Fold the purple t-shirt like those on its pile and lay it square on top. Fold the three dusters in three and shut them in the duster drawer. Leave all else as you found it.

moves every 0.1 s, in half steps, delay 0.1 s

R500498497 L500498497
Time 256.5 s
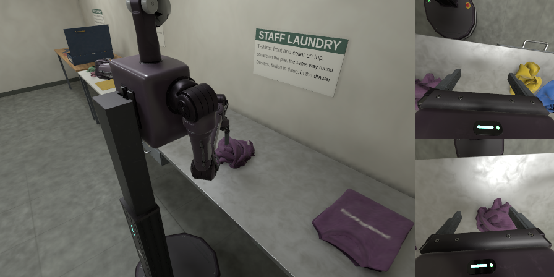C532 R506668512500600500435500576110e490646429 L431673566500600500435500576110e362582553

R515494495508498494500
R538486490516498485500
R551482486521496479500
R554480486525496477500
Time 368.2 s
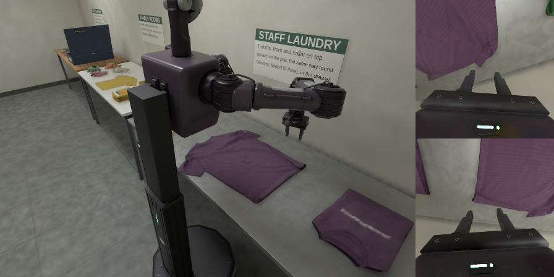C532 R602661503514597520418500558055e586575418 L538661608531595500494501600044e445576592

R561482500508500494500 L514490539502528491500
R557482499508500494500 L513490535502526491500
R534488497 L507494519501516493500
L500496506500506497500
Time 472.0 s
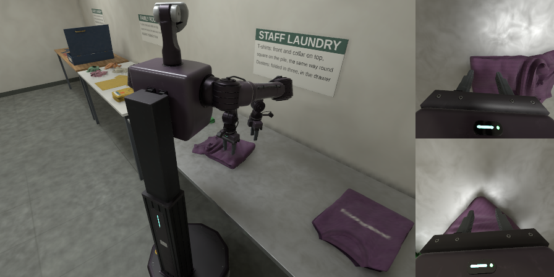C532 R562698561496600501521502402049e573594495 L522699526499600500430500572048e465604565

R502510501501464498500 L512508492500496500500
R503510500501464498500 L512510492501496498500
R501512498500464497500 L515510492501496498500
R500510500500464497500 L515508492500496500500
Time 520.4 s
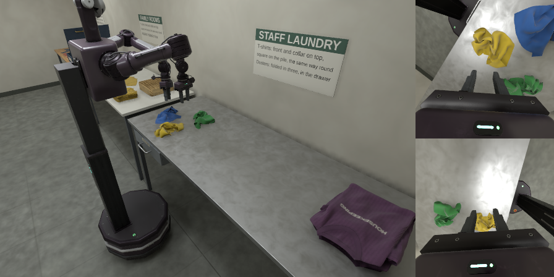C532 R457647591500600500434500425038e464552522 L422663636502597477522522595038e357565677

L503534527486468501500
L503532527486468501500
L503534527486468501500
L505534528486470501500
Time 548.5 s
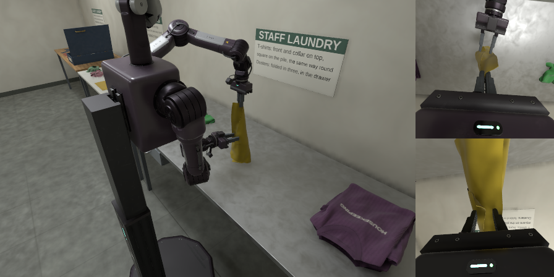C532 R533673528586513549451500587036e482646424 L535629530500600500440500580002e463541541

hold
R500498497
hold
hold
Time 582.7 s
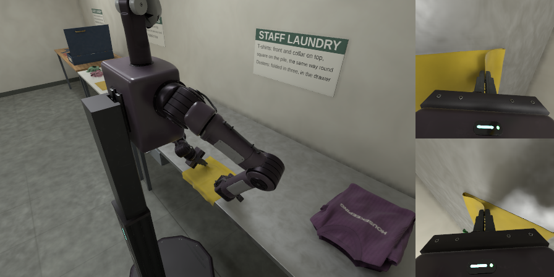C532 R520717477521569569439564454002e536615385 L488718523552577538561436547002e439607557

hold
hold
R497500500500500497520 L497498500500500500520
L494496500
R497498497 L494496500502500501500
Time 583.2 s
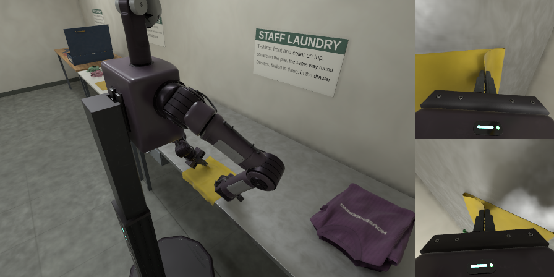C532 R521717478521569569439564454002e536615385 L488718523551577538561436547002e439608557

R495496496500500500527 L494496498503500500527
R488486490501500498500 L486488488498502496500e502496501
R479478482503500497500 L477478480495506493500e479502506
R471474478503500497500 L471474478497508492500e454518508
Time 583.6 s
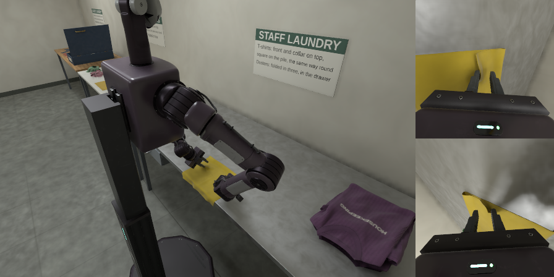C532 R520716477522569569440565454029e536615384 L486716522552576538561435546029e439607557

R467474480504502495517 L469474478496508489517e445532500
R462482480506502490500 L463482479500508484500e441550486
R459490480509504484500 L456492478506510481500e445562471
R454496476510506479500 L449496477508512478500e446562464
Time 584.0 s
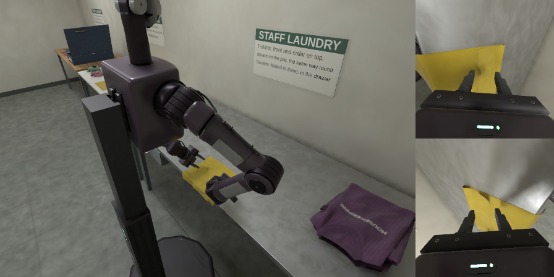C532 R513711472525566571442569456046e534616381 L480711518560573533558432544046e428613557

R450496473511506478500 L446494474509512474500e442558460
R447494473511506478500 L443494472508510472500e416552459
R444492473511508478500e425554489 L441494470508510472500e386540457
R444492473511508478500e412550474 L440492472509512474500e378528455
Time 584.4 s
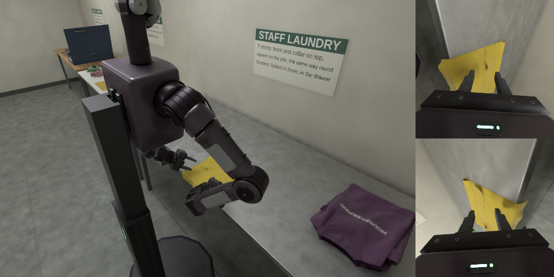C532 R502710467537556574452580464046e525627383 L469710513574560531549421536046e413626550

R445494471511508478500e409544474 L440492472509512474500e389518452
R456510475513504479500e411536481 L450510473510510477500e416520444
R467534477512502484500e411530487 L464534477510506482500e447530430
R474550478510502488500e410526494 L474550478510502488500e465536417
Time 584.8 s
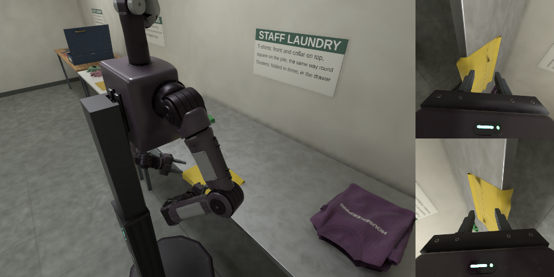C532 R491710461549542576465590473046e505636378 L456710507586543528536411527046e390631539

R476554479510500488500e407524504 L476554476510500488500e472536407
R480540483508500491500e428516507 L480540483508498491500e482526426
R489518491 L488518492
hold
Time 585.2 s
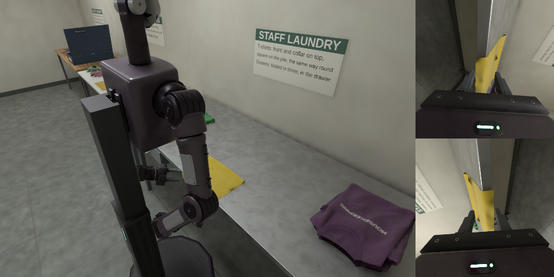C532 R485720457553532579473594480046e486641379 L451720503590532530527406520046e384638522

hold
hold
hold
R500500497
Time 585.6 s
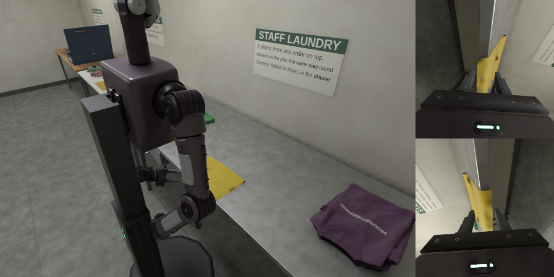C532 R485721457553532578473594480046e486641379 L451721503590532530527406520046e384638521

hold
R501500498
L503500500
hold
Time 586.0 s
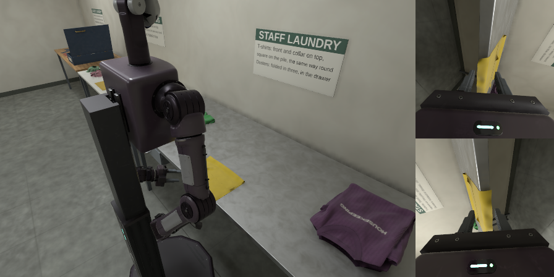C532 R486721457553532578473594480046e486641379 L451721503590532530527406520046e384638521

hold
R499506507507498492510e474506512 L503504503505502491510e497506476
R500510516513496485500 L506510508509506484500e496514446
R497512519514494483500e432514542 L503514508513506482500e500518426
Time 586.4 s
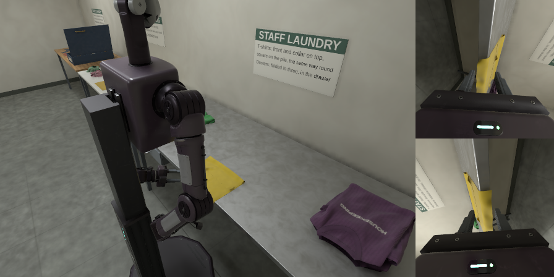C532 R486722459554525581479596484046e481643382 L452722504592526529521404517046e383640515

R498512517513494485500e430512545 L503512508512504484500e508518420
R508508515508498491500e460508529 L509508511508502491500e505510454
R520502517e496502505 L520504517e498502493
R527502521e512500492 L529500522e495498512
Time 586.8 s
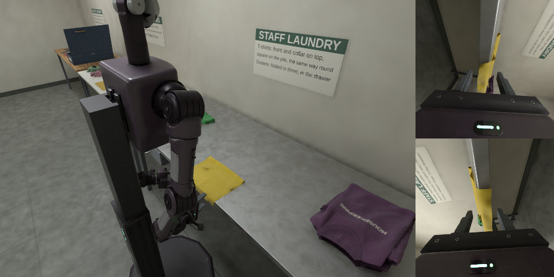C532 R487724462553516583486599490056e471644389 L453724506594517528514402511056e384642505

R526500519e513498490 L527498521500500500500e495496515
R516492512e514496483 L516492512e490494515
R506484502e514494478 L503486503e483490517
L497488497
